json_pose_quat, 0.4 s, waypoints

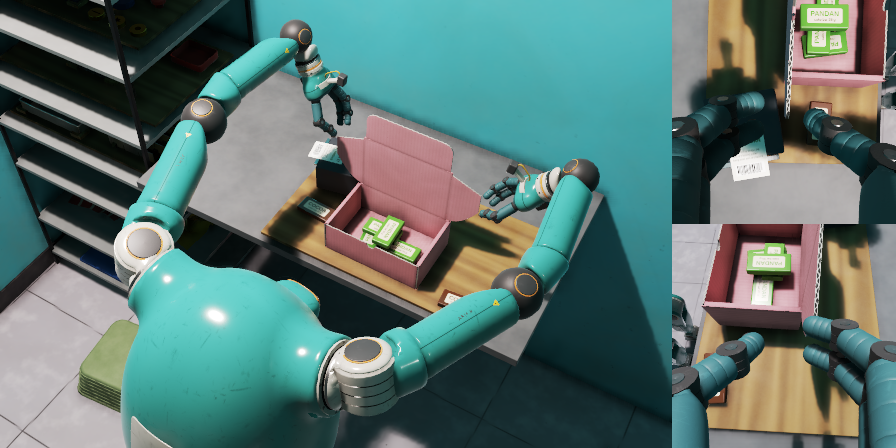R 616 -212 1045, -5 70 -71, 99 11 4, 28, tips 0 -23 146, 12 22 146, -12 22 146. L 642 190 1071, 0 -45 -89, -100 0 0, 28, tips 0 23 146, 12 -22 147, -12 -22 147. Base. Camera -579 -568 2354, 56 35 -75, 53 -85 0
{"right": {"position": [0.616, -0.212, 1.045], "rotation": [0.271, -0.613, -0.692, -0.268], "gripper": 0.028, "thumb": [0.000, -0.023, 0.146], "index": [0.012, 0.022, 0.146], "middle": [-0.012, 0.022, 0.146]}, "left": {"position": [0.642, 0.190, 1.071], "rotation": [0.162, 0.687, -0.689, 0.165], "gripper": 0.028, "thumb": [0.000, 0.023, 0.146], "index": [0.012, -0.022, 0.147], "middle": [-0.012, -0.022, 0.147]}, "base": [0.000, 0.000, 0.000]}

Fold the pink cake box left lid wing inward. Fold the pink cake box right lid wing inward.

{"right": {"position": [0.640, -0.198, 1.028], "rotation": [0.287, -0.645, -0.651, -0.277]}, "left": {"position": [0.642, 0.191, 1.070], "rotation": [0.161, 0.688, -0.688, 0.165]}}
